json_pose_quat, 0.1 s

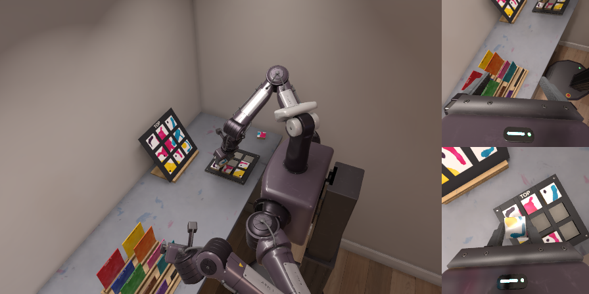R 443 -220 85, 37 -17 -91, -42 -91 0, 45. L 285 352 286, 49 -47 -73, -86 -40 -32, 110. Base. Camera -65 734 1180, 34 -65 -68, -89 -45 -3
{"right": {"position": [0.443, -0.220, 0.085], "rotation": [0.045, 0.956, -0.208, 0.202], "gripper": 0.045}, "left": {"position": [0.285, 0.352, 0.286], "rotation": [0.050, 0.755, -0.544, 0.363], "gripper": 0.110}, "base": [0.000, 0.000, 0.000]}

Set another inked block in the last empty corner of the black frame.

{"right": {"position": [0.415, -0.262, 0.085], "rotation": [0.034, 0.966, -0.154, 0.204], "gripper": 0.036}, "left": {"position": [0.284, 0.352, 0.286], "rotation": [0.049, 0.755, -0.544, 0.363]}}
